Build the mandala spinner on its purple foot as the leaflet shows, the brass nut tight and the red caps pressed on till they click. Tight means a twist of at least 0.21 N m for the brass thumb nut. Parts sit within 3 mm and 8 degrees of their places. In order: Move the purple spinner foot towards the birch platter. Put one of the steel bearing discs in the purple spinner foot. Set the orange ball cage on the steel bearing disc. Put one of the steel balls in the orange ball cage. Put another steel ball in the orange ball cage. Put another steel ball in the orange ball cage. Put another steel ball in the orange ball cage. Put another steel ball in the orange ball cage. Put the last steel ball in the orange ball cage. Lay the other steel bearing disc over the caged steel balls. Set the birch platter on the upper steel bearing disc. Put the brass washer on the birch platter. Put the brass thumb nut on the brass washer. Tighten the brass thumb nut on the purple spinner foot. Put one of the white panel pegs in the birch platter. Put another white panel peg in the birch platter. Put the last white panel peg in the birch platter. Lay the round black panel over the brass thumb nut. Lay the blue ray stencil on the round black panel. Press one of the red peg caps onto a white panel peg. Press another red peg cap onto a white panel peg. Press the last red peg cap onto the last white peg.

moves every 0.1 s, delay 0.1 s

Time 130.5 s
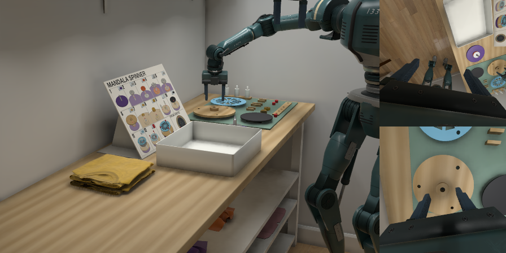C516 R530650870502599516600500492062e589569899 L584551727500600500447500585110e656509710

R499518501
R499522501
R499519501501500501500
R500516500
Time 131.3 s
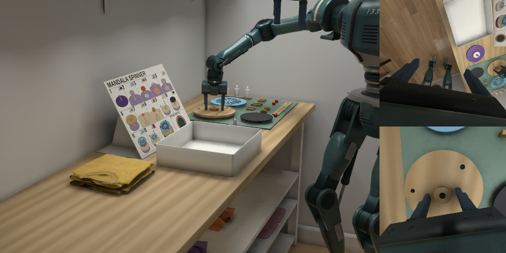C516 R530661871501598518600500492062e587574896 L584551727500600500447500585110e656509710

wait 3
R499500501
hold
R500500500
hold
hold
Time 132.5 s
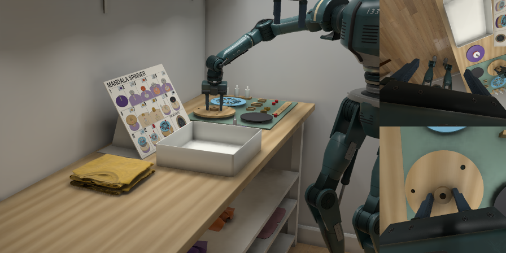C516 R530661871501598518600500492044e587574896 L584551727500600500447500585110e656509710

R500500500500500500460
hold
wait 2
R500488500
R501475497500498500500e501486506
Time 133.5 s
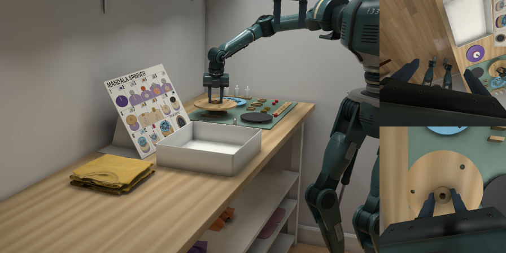C516 R532651865500598518600501499038e587570898 L584551727500600500447500585110e656509710

R513491447500489499500
R514493446500489499500
R514494446500489500500
R514493447499489500500
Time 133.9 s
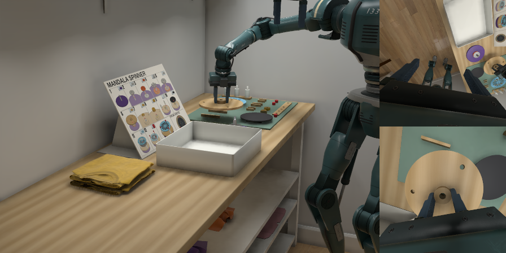C516 R537646843497598518599500514038e583573891 L584551727500600500447500585110e656509710

R514493448499489500500
R514494447500489500500
R514495447500489500500e486508464
R513497449500490500500e487505463
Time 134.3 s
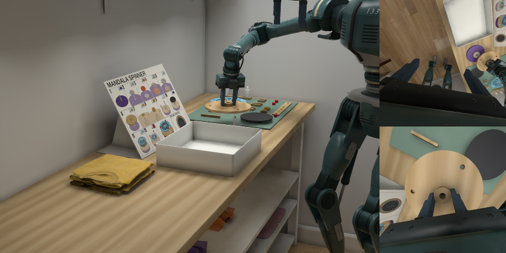C516 R543644823495598517596500528038e577577879 L584551727500600500447500585110e656509710

R510500459500492500500
R507503471500494500500
R505503485
hold
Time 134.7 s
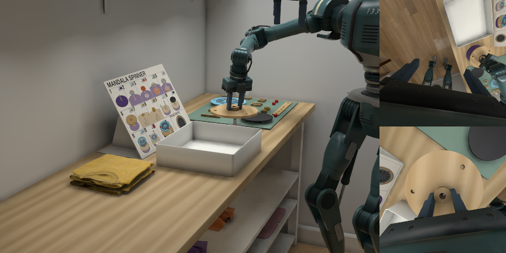C516 R548643804492598516591500541038e573580866 L584551727500600500447500585110e656509710

hold
hold
R500501500500498500500
R499502500500497500500
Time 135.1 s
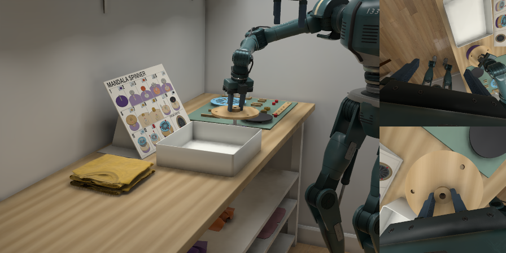C516 R548644802492598516591500542038e573580865 L584551727500600500447500585110e656509710

R499506500
R500509500500499500500
R500510500
R500510500500499500500
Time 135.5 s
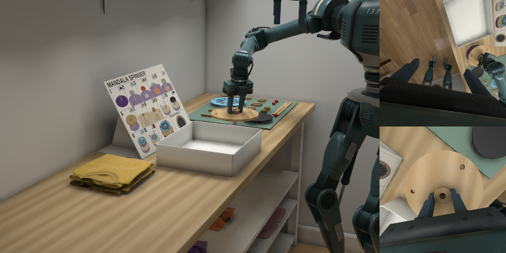C516 R548646802492598516589500545038e573581865 L584551727500600500447500585110e656509710

R500511500
R500512500
R500513500
R500517500
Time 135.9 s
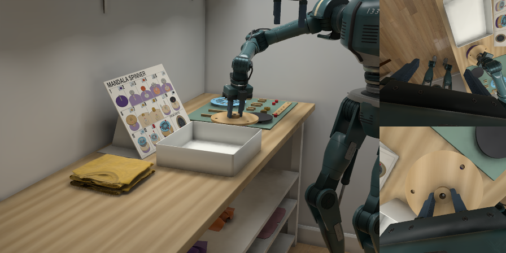C516 R548650802492598516589500546038e574582864 L584551727500600500447500585110e656509710

R500522500
R500525500
R500526500
hold
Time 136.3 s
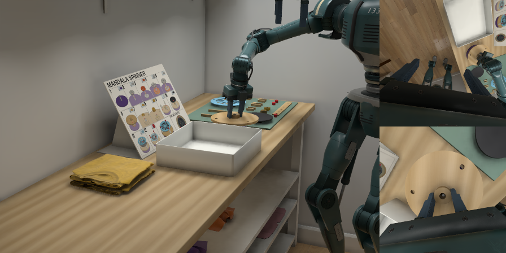C516 R548650802492598516589500546038e574583863 L585551727500600500448500585110e656509710

R497503499500500499500 L495503499
hold
hold
hold
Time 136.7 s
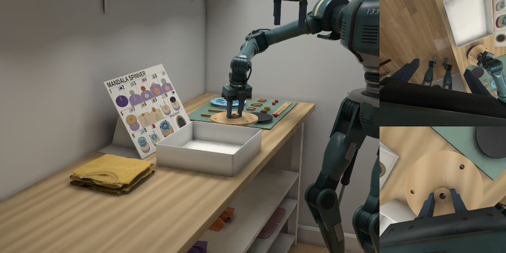C516 R547650801494598518589497546038e573583863 L584552727500600500447500585110e656509710

hold
R499502500
hold
R500501501
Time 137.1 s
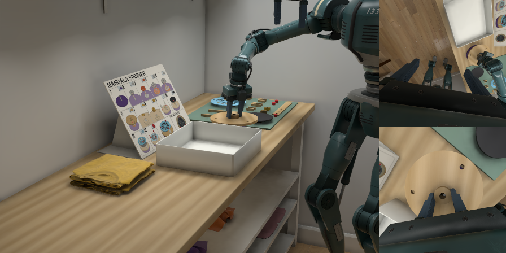C516 R548650801493598517589499546038e573583863 L584551727500600500447500585110e656509710

R500496501 L499500500
R500489501
R501484500
R503484500
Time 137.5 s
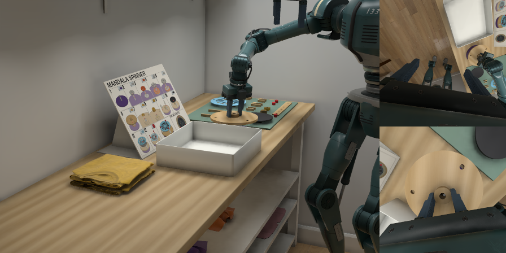C516 R547648802493598517589499546038e573582864 L584551727500600500447500585110e656509710

R502489500
R501495500
hold
R500499500
